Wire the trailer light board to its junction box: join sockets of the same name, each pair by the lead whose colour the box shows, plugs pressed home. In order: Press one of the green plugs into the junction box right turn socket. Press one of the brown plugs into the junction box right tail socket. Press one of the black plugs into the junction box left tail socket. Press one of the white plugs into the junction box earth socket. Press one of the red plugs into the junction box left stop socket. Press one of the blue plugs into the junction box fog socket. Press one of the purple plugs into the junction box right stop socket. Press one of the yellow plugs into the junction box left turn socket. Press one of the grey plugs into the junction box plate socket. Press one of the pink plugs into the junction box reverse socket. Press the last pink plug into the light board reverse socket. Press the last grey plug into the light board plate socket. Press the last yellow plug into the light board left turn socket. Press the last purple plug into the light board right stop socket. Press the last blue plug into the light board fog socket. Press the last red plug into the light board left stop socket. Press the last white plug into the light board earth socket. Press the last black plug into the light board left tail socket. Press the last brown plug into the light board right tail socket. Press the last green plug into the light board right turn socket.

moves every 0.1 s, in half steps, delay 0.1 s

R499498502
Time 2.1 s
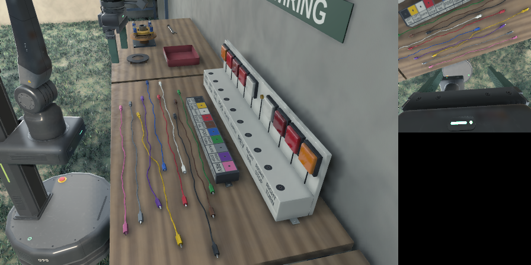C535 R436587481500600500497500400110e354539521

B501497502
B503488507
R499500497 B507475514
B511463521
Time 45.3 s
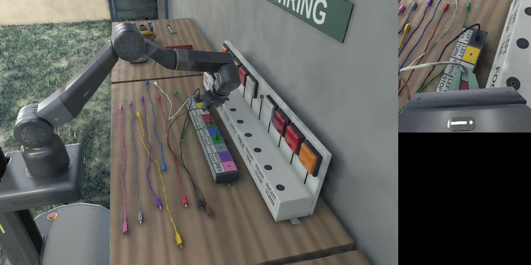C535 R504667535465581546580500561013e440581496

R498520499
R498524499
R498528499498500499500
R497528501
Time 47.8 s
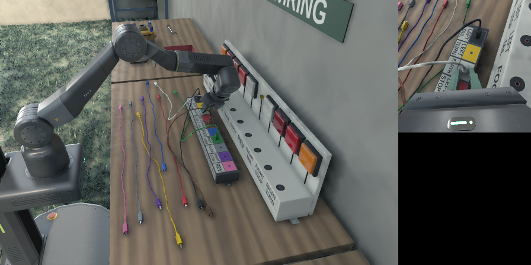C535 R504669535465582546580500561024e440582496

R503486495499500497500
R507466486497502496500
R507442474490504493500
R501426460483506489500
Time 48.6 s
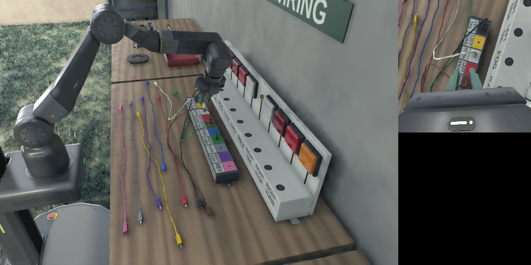C535 R501649518482594529584500554024e426566491

R478494366460512477500
R481500364459512479500
R481502364457512479500
R482504362457512479500
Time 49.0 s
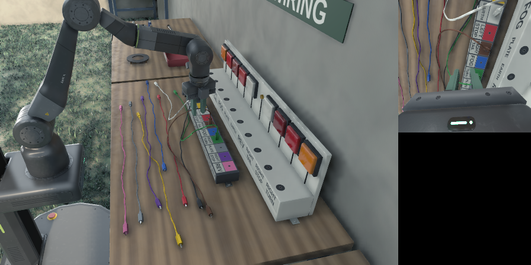C535 R496648489500600501589499546024e412554485

R482504362456512481500
R482504362456512481500
R481508364456512481500
R480514365455514483500
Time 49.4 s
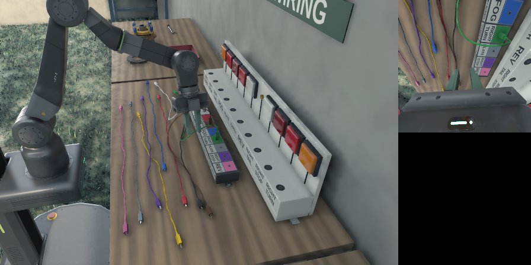C535 R493648463512595473592500539024e405549479

R479530372454514485500
R480550379451514486500
R480568392453512486500
R480578406456510488500
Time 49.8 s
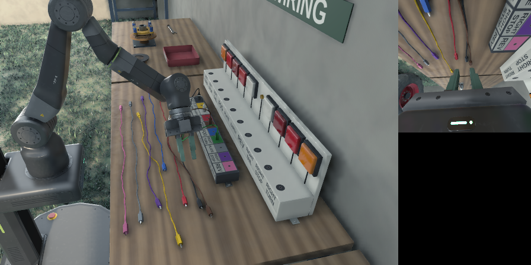C535 R489656432518576437596500528024e408551475

R484570428466508491500
R488550453477506492500
R492526473487504495500
R495510488494502499500
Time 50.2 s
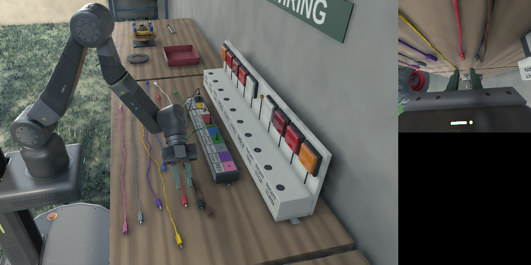C535 R486669418518559421598500522024e423560469

R497502496
hold
R497500501
hold
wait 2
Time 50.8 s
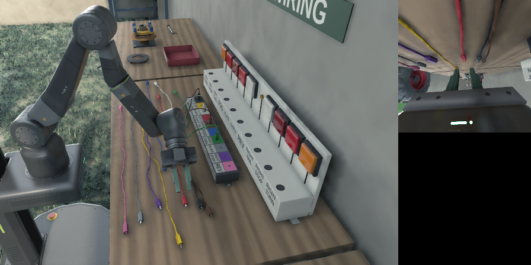C535 R485670417518558420598500522024e425562468

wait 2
R498498504
hold
R497498501
hold
R498500499
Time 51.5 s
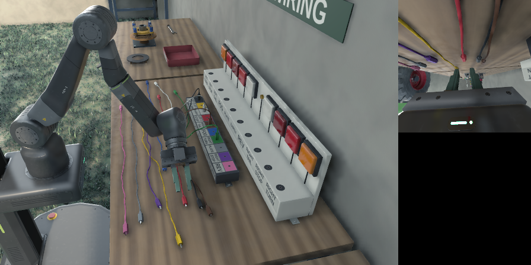C535 R485670417518558420598500522024e425562468

R500510496
R499520493
R499528493
R499530493
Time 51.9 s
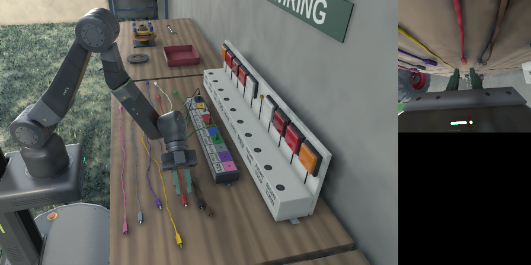C535 R486674416517558420598500522024e426563468

R500526496498500499500
R498518499498500499476
R497510501
hold
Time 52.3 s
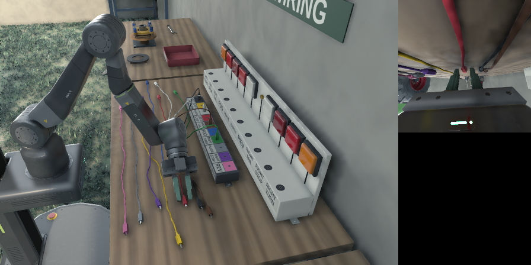C535 R486679415518557420598500522024e430567466

hold
hold
hold
R497494501
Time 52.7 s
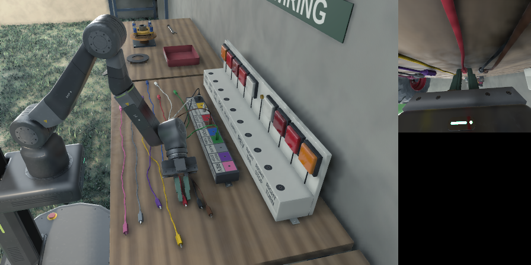C535 R486679415518557420598500522013e431567466

R497476501503500499500
R489462508506498501500
R457456530516496504500
R425458553524494506500
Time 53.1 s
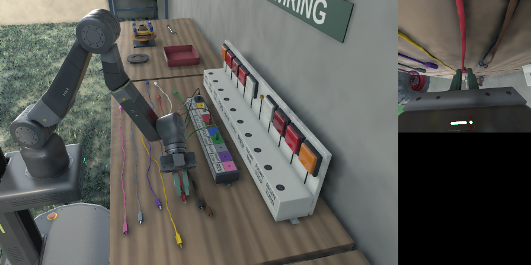C535 R484674417518560422597500523013e427563467

R406462566530492507500
R404468571531492510500
R409468579533492511500
R420466587533492511500
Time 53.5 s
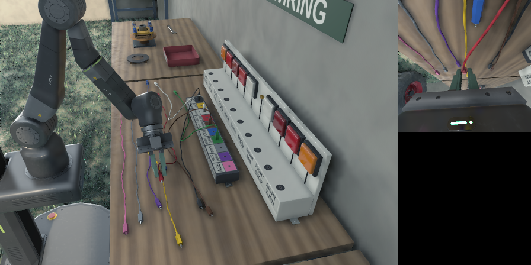C535 R464666431519577438596500529013e404549472

R441462600535490511500
R464458612534490513500
R486458621534492513500
R498458623533492515500
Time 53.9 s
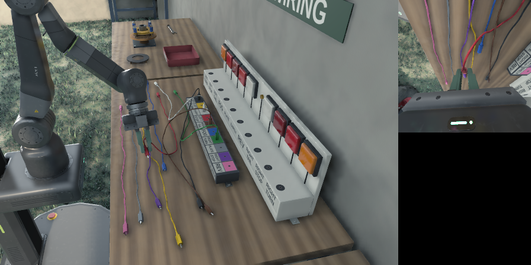C535 R453657453516590460593499536013e381540475

R503458624533490515500
R505458623533490515500
R514458623533492515500
R528462619533490515500
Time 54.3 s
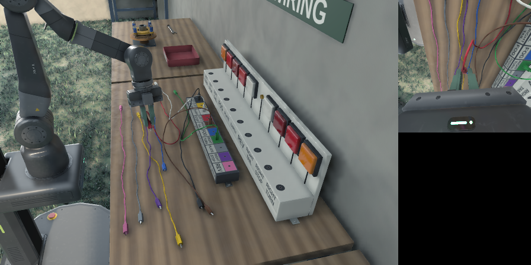C535 R454648480508598484591500542013e374539477

R555472606534490518500
R580480589534490518500
R600490573532492517500
R609496560528492515500
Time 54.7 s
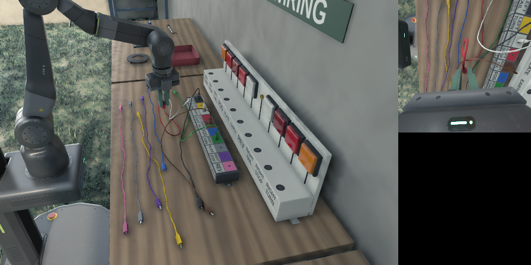C535 R465643500497600505588500548013e385542482

R610498553527492514500
R608496552526492516500
R608496552527492517500
R604504552527492517500
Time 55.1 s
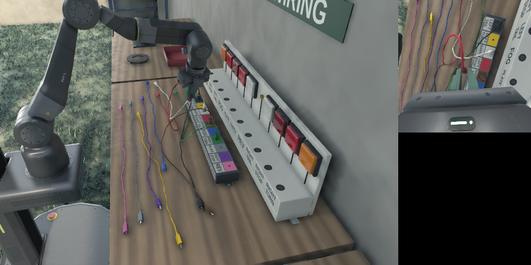C535 R491642514482595526584501554013e411553487

R589526545527492517500
R569552536526492516500
R535582519522494514500
R502594505517496511500
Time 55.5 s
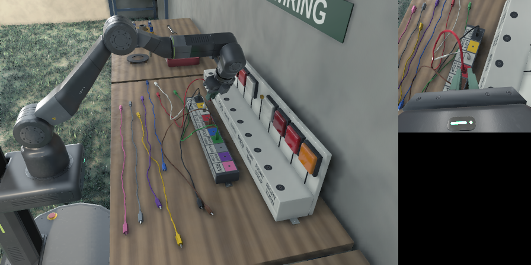C535 R509650523469585542580500560013e435574490

R484574496
R482544495502500501500
R488520498
hold
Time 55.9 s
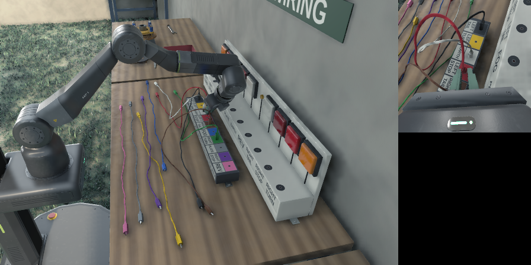C535 R507664523465581546580500560013e441581490

R498500499
R498500499
hold
hold
R498504499
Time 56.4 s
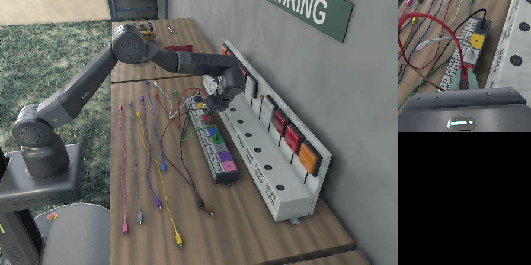C535 R507665522465581546580500560013e441581490

R497510501
R497514501
R498514499
R498518499
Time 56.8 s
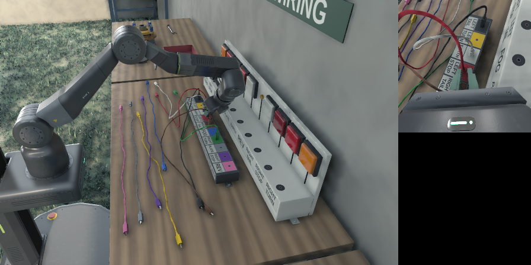C535 R507667523465581546580500561013e441581490

R499522497
R499524497
R498524499
R498518499
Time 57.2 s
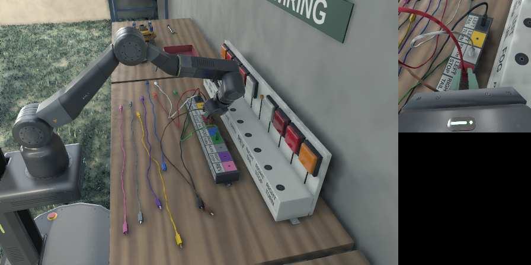C535 R507668523464581547580500561013e442583490

R498510499
R499502497
R499496497
hold
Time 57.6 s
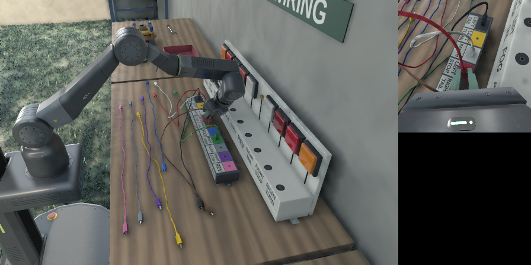C535 R507669523464581547580500561013e442583490

R499494497
hold
hold
R498498499500500500500
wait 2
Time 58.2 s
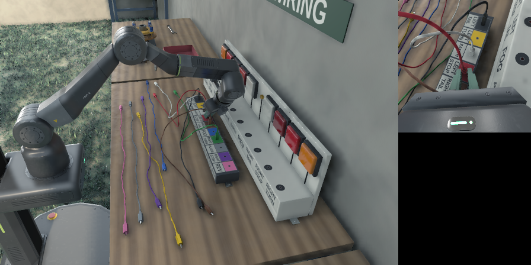C535 R507669523465581546580500560013e442582490

hold
R498498499500500500510
R498498499500500500507
hold
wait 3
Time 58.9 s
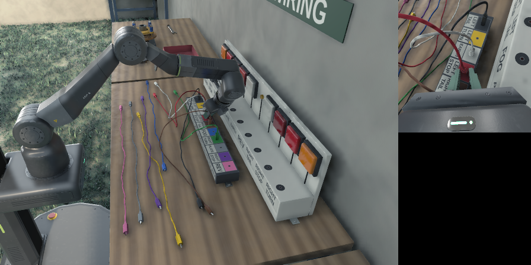C535 R507669523465581546580500560020e442582490

R500492496498500499500
R506474489496502495500
R508454480491504491500
R505434469482506486500
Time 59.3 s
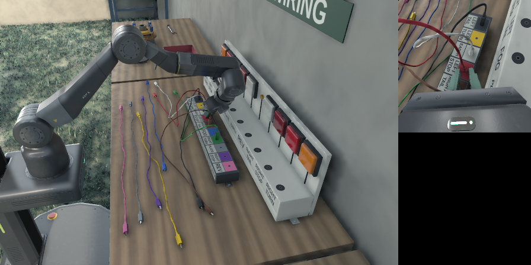C535 R508665521467583545580500560020e441581490

R493424462475508482500
R465428455466510478500
R444444443459512474500
R438466429456514472500
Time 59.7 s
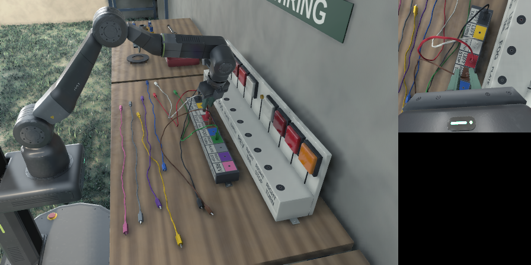C535 R504650512482594528584500554020e429567489

R440490416455514474500
R441504410454514476500
R442510408451514477500
R443512407450514478500
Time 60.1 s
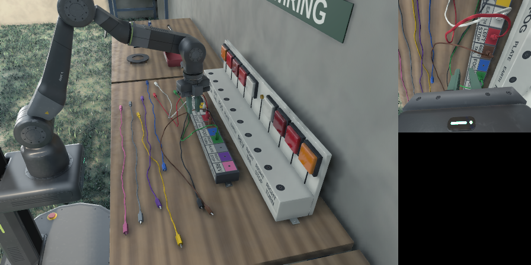C535 R491648494503600495590499544020e408552487

R442514408452514479500
R443518411451514481500
R445526417450514483500
R448542423450514483500
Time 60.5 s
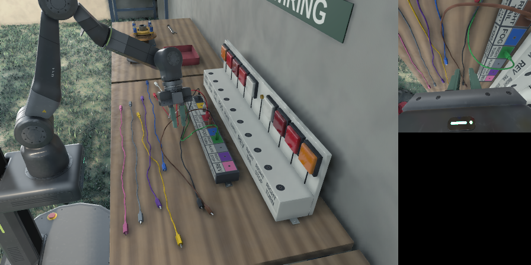C535 R479652474515590459594500535020e396546485

R452556432451514486500
R457566444451514486500
R465564455456512488500
R476548469470508493500
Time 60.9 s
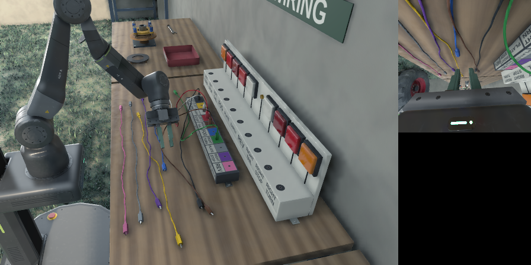C535 R469664460518567428597500525020e404550490

R483528480482504495500
R491512491492502498500
R496504495496502498500
hold
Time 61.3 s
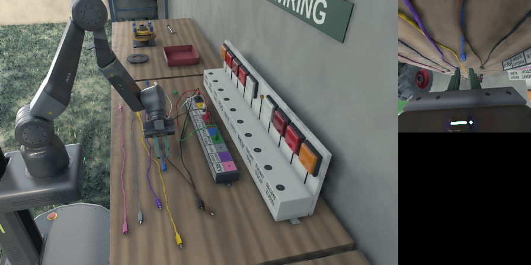C535 R466670457518557420598500522020e413557494

hold
R498508495
R500518491502502501500
R501528489
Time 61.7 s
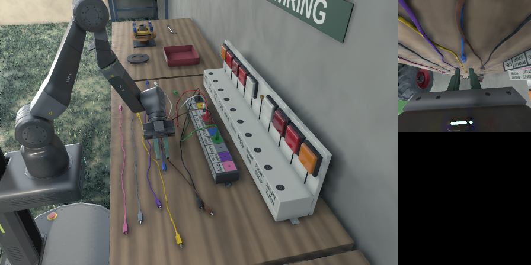C535 R466672456518557420598500521020e414557494

R500532491
R498528495
R498520499500500500480
R498510499
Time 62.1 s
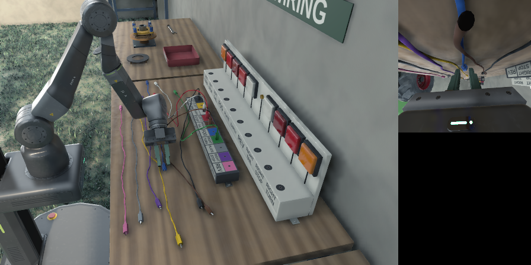C535 R466678454517557420598500521020e420561494

hold
hold
R498498499
R498482499504500500500
R493464501508498502500
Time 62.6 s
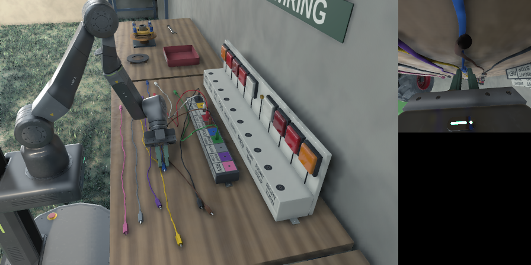C535 R466679454517557420598500521013e421562495

R463450510519494503500
R435442520530492507500
R426434533540490510500
R438428549545488513500
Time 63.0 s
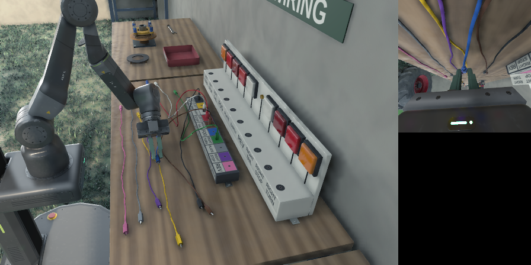C535 R459669457518568429597500525013e404550489

R474422563544488514500
R508420574543488516500
R540426578545486517500
R565436575544486519500
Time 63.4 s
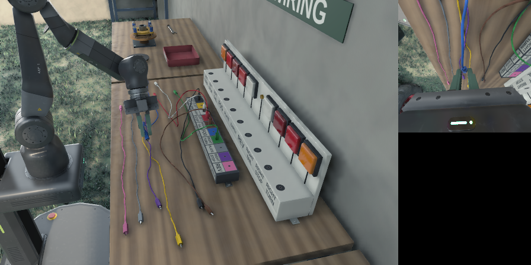C535 R453652469515589457594500533013e377540480

R587456562544488519500
R601476549543488518500
R608488539538488518500
R608494535535488519500
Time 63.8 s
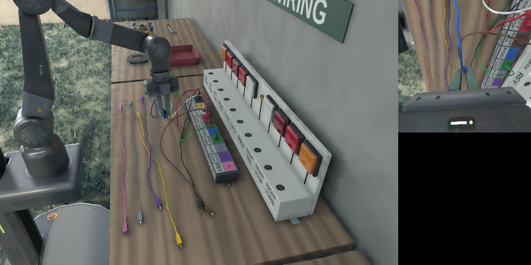C535 R470642483504599490590500543013e386542480

R609498533535488519500
R608498532536488517500
R607498534535490519500
R603500532534490520500
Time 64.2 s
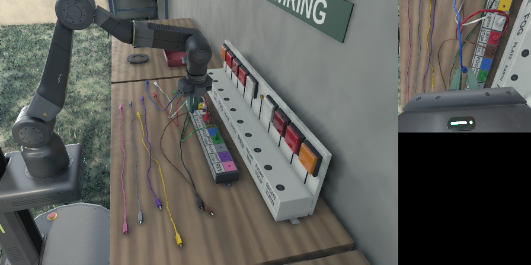C535 R494642491489598516586501551013e413554481

R587526528534490520500
R566556521534490520500
R532580512529492518500
R503590504520494513500
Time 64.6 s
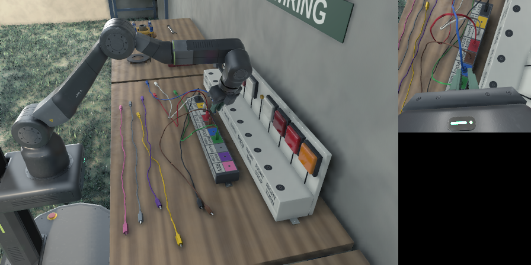C535 R514648497472588539581500558013e439576479

R485570499510498507500
R483544498
R488520498500500500500
R494508499
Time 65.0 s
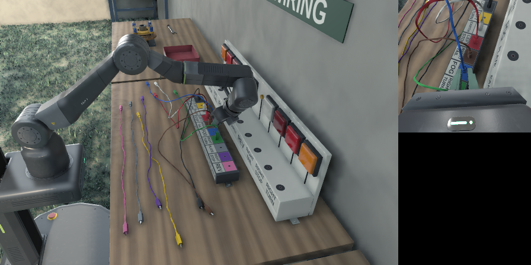C535 R513663497465581547580500560013e445584477

hold
hold
hold
R498502499
R497508501
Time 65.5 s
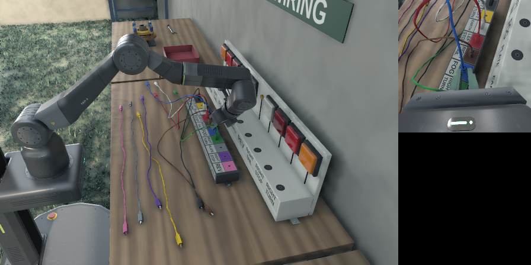C535 R512664497465581546580500560013e445584477

R497512501
R497512501
R498514499
R498516499
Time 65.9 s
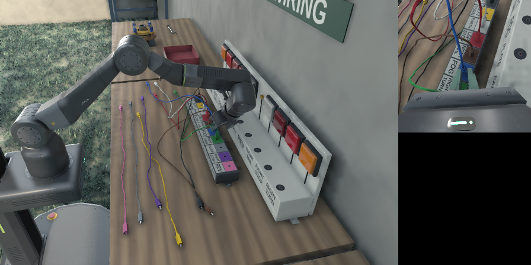C535 R512667497465581547580500560013e446585477

R497518501
R497522501
R497526501
R497524501
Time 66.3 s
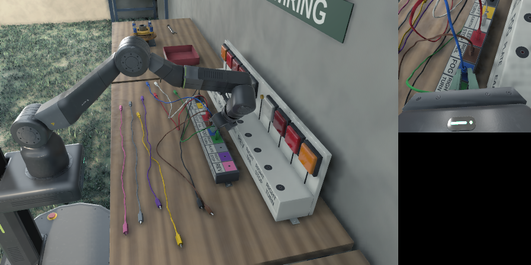C535 R512668497464581547580500560013e447586477

R497518501
R497510501
R497502501
R497496501
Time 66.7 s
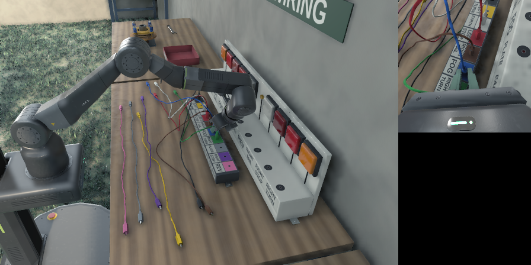C535 R512669497464580547580500561013e447587477

hold
R497494501
hold
hold
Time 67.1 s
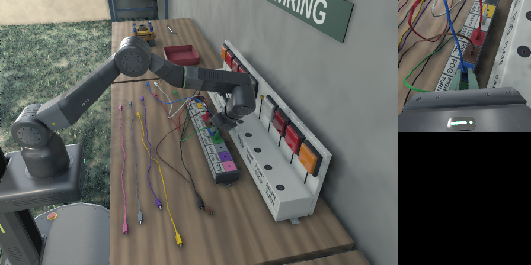C535 R512669497464581546580500560013e446586477

R497498501
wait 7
R497498501500500500511
hold
hold
hold
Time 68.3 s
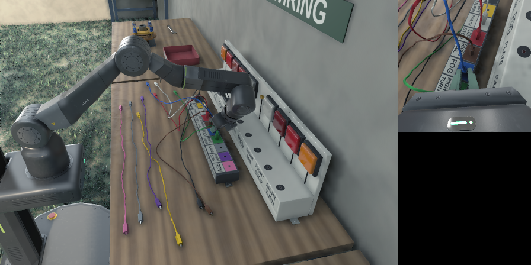C535 R512669497465581546580500560013e446586477

hold
hold
R499494497
R503478490497500496500
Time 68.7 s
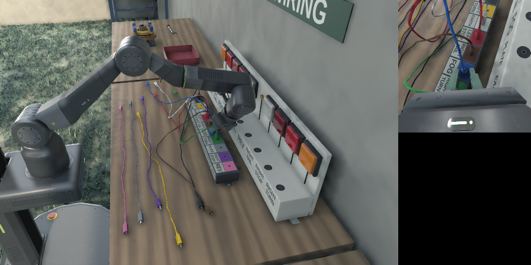C535 R512669497464581546580500561024e446586477

R508458481492502494500
R504434471486504488500
R494424461479504484500
R467424447468506479500
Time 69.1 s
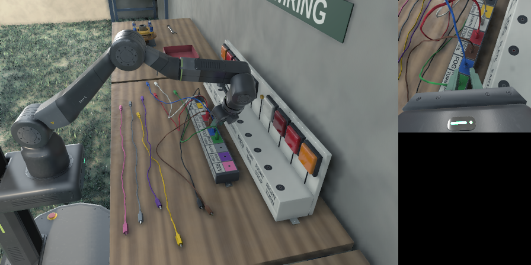C535 R514658492471587540581500559024e443581477

R443440432462506473500
R430464414459506471500
R431488398456508472500
R435502391454508471500
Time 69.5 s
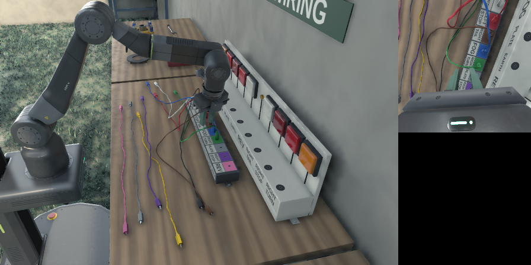C535 R502648475491598515584500555024e423560476

R436508389454506471500
R433510390453506473500
R434510389452508475500
R434514389452508475500
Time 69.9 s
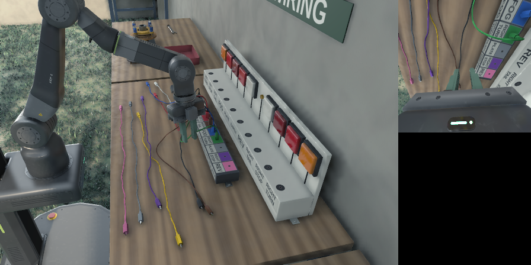C535 R488649451511597481586500550024e403548474

R436520394452508475500
R443528411458508478500
R452538427463506480500
R457546436464506483500
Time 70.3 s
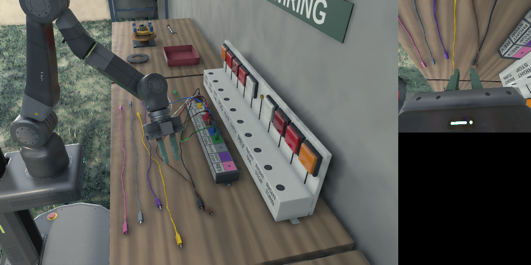C535 R475654430525583450589500545024e394544471

R461552445465504484500
R466556453467504485500
R473550461473504486500
R481536472481502490500
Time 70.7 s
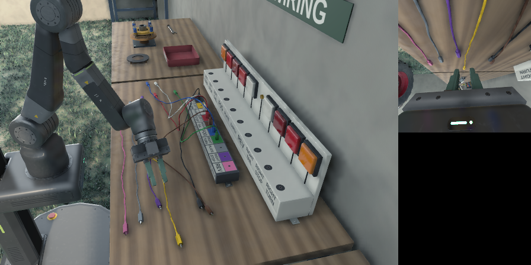C535 R467665419531566432591501542024e403548464

R488520485488500493500
R495508493
hold
hold
